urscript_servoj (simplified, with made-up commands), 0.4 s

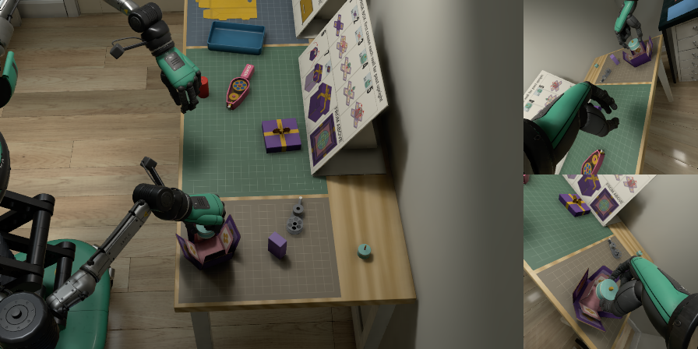R joints 107 47 -96 105 68 -59 45, 578 -102 904, 0 1 -100, 94 35 0, 25, tips 15 18 124, 15 72 125, 6 45 62, -10 43 56, -22 42 51. L joints 149 66 -137 111 -61 41 160, 523 207 962, 7 -7 -100, -64 76 -9, 14, tips 15 -32 124, 23 -62 126, 6 -61 125, -10 -40 66, -21 -39 60. Torso joints 185. Base. Camera 645 -863 2154, 4 58 -81, 100 -6 1
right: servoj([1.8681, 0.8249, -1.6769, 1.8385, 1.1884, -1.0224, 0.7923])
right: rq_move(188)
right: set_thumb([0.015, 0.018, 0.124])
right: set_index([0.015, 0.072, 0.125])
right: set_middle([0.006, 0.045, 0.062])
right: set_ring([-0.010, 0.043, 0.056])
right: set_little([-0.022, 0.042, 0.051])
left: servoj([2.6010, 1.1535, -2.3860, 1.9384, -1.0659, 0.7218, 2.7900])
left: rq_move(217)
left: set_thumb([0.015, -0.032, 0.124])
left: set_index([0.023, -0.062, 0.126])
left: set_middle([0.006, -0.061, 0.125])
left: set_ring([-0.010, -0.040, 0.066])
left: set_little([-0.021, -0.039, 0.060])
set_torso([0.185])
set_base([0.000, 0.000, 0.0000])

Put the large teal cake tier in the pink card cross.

right: servoj([1.8470, 0.8484, -1.7138, 1.8326, 1.1630, -0.9698, 0.7832])
right: rq_move(228)
right: set_thumb([0.016, 0.026, 0.123])
right: set_index([0.016, 0.064, 0.124])
right: set_ring([-0.010, 0.044, 0.056])
right: set_little([-0.022, 0.042, 0.050])
left: servoj([2.6033, 1.1541, -2.3854, 1.9385, -1.0656, 0.7237, 2.7904])
set_base([0.000, 0.000, -0.0001])
